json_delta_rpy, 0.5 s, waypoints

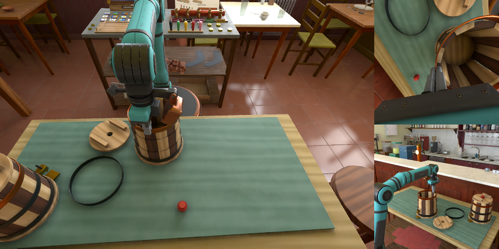R 710 269 222, 5 1 -100, -96 -26 -5, 1. Base. Camera 1002 485 661, -62 -18 -76, -32 95 3

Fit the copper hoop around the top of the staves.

{"arm": {"position": {"x": 0.0, "y": -0.4, "z": -1.1}, "rotation": {"roll": -0.2, "pitch": 0.7, "yaw": 0.0}, "grip": 0.11}, "base": {"forward": -0.7, "left": 0.9, "turn_left": 0.0}}
